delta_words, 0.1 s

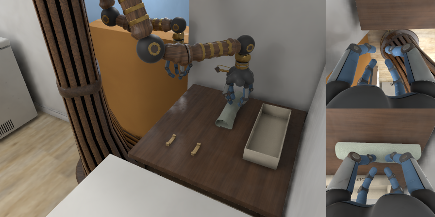R 332 714 1056, 1 100 1, 96 -1 29, 41, tips 0 -31 180, 31 0 179, 0 30 179, -30 0 179. L 62 709 1332, 0 100 0, 23 0 -97, 44, tips 0 32 179, 32 0 179, 0 -32 179, -33 0 179. Base. Camera 1611, -2 58 81, 100 4 0

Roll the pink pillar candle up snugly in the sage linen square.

R left 43 up 1 away 23 tipaway 0 close 1t500501500i499500500m500500500r500500500 L left 1 tipaway 0 open 1t500500500i500500500m500500500r500500500 B500500500
